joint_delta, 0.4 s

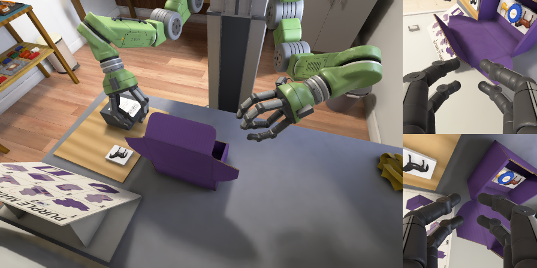R joints 11 -20 86 51 67 -118 -80, 571 -176 171, 39 38 -84, -49 86 16, 22, tips 19 -20 146, 18 19 146, -18 18 146, -18 -17 146. L joints 22 -6 56 75 104 -120 -24, 577 159 259, 48 -76 -43, -7 46 -89, 26, tips 19 21 146, 18 -21 146, -18 -21 147, -18 21 147. Torso joints 663. Base. Camera 896 163 645, -55 -21 -81, -30 95 -4

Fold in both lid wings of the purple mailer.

R559797338293726393213504t500498500i500503500m500502501r500497500 L519597467468550351253501t500499500i500500500m500500500r500500500 B500500500
